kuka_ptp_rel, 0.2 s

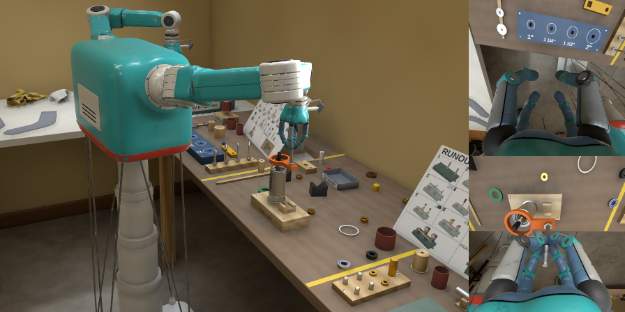R joints 71 94 -70 125 -80 80 9, 351 -379 263, 0 2 -100, -79 -61 -1, 3, tips 0 -8 122, 7 0 122, 0 9 122, -9 0 123. L joints 70 97 -58 122 -74 90 0, 352 396 324, 0 0 -100, 73 -68 0, 40, tips 0 27 123, 27 0 123, 0 -26 123, -27 0 123. Torso joints 542. Base. Camera -548 -1395 771, 52 76 -38, 83 -55 3

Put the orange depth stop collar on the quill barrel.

R: PTP_REL {A1 -0.95, A2 -0.26, A3 -0.47, A4 0.00, A5 -1.03, A6 -1.00, A7 0.02}
R: GRIP(0.0)
R: SET_thumb({thumb_x 0.0, thumb_y -0.1, thumb_z 1.0})
R: SET_index({index_x 0.0, index_y 0.0, index_z 1.0})
R: SET_middle({middle_x 0.0, middle_y -0.1, middle_z 0.9})
L: PTP_REL {A1 0.04, A2 -0.08, A3 0.00, A4 -0.01, A5 -0.02, A6 0.05, A7 0.08}
L: GRIP(40.0)
